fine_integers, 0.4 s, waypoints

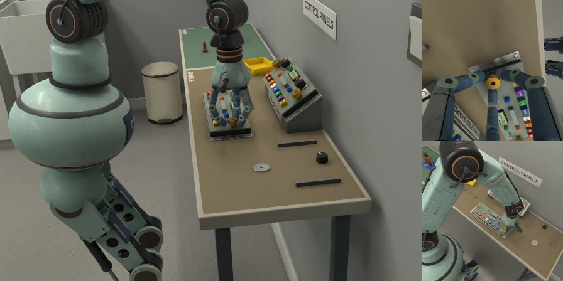R 343 -211 42, 0 0 -100, -64 77 0, 32, tips 0 -24 146, 21 12 146, -21 12 147. Base. Camera 231 -1361 542, 4 90 -43, 99 -8 -7
34336,-21113,4238,10749,-29495,12,3150,0,-2354,14616,2079,1166,14649,-2064,1201,14673,0,0,0

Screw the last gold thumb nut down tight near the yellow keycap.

34336,-21112,4212,11282,-29295,9,2588,0,-1954,14615,1678,967,14649,-1564,901,14673,-11,-26,0
